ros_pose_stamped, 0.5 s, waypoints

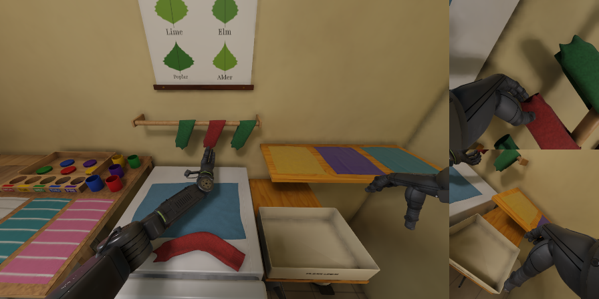R 375 -387 370, 0 0 -100, 100 0 0, 81, tips 13 -10 103, 18 89 104, 3 90 105, -11 90 102, -24 88 86. L 762 81 285, 67 -18 72, -74 -18 65, 28, tips 12 -19 105, 18 -59 105, 3 -60 105, -11 -60 102, -23 -61 91. Base. Head 0 32. Camera 143 -2 667, 85 0 -53, 0 -100 0
right_pose: {position: {x: 0.3750, y: -0.3866, z: 0.3697}, orientation: {x: -0.707, y: -0.707, z: 0.000, w: 0.002}}
right_gripper: {position: 0.0806}
right_thumb: {thumb_x: 0.0125, thumb_y: -0.0103, thumb_z: 0.1033}
right_index: {index_x: 0.0177, index_y: 0.0890, index_z: 0.1043}
right_middle: {middle_x: 0.0033, middle_y: 0.0896, middle_z: 0.1053}
right_ring: {ring_x: -0.0105, ring_y: 0.0899, ring_z: 0.1022}
right_little: {little_x: -0.0237, little_y: 0.0878, little_z: 0.0858}
left_pose: {position: {x: 0.7620, y: 0.0808, z: 0.2852}, orientation: {x: 0.336, y: 0.169, z: 0.691, w: 0.617}}
left_gripper: {position: 0.0279}
left_thumb: {thumb_x: 0.0123, thumb_y: -0.0193, thumb_z: 0.1048}
left_index: {index_x: 0.0176, index_y: -0.0594, index_z: 0.1053}
left_middle: {middle_x: 0.0030, middle_y: -0.0602, middle_z: 0.1048}
left_ring: {ring_x: -0.0108, ring_y: -0.0598, ring_z: 0.1023}
left_little: {little_x: -0.0230, little_y: -0.0614, little_z: 0.0914}
base: {forward: 0.0000, left: 0.0000, turn_left: 0.000}
head: {pan: 0.001, tilt: 0.551}

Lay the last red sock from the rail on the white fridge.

right_pose: {position: {x: 0.3751, y: -0.3866, z: 0.3696}, orientation: {x: -0.707, y: -0.707, z: 0.000, w: 0.002}}
left_pose: {position: {x: 0.7490, y: 0.0772, z: 0.3121}, orientation: {x: 0.335, y: 0.168, z: 0.691, w: 0.617}}
left_gripper: {position: 0.0280}
left_thumb: {thumb_x: 0.0121, thumb_y: -0.0193, thumb_z: 0.1048}
left_index: {index_x: 0.0177, index_y: -0.0594, index_z: 0.1054}
left_middle: {middle_x: 0.0034, middle_y: -0.0608, middle_z: 0.1052}
left_little: {little_x: -0.0236, little_y: -0.0615, little_z: 0.0920}
